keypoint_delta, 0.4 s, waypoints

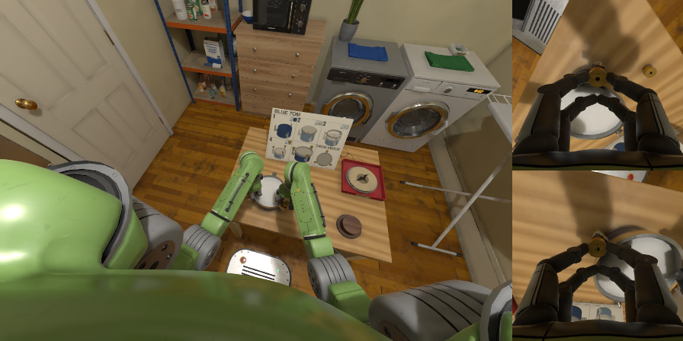R 141 762 293, 0 100 0, -100 0 6, 21, tips 18 -18 146, 18 18 146, -18 7 142, -18 -5 142. L -18 761 333, 0 100 1, -41 -1 91, 21, tips 19 18 147, 18 -19 146, -18 -6 142, -18 6 142. Base. Camera 1632, 0 86 51, 100 0 0

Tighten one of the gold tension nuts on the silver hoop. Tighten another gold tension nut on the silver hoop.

R514500492474500481525501519t500513494i500480492m500492496r500508496 L499499484530501484469501514t500486495i501517494m500504499r500496499 B500500500
